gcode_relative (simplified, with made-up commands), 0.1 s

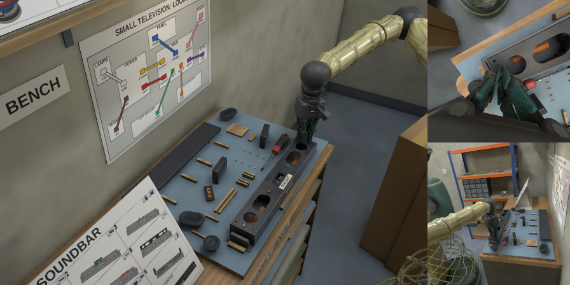R 526 -360 87, 0 0 -100, 90 43 0, 8. Base. Camera 631 727 897, 15 -77 -62, -98 -18 -1

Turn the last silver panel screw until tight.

G91 G1 X-2.6 Y0.1 Z0.0 A0.0 B0.1 C-10.9 S0.1
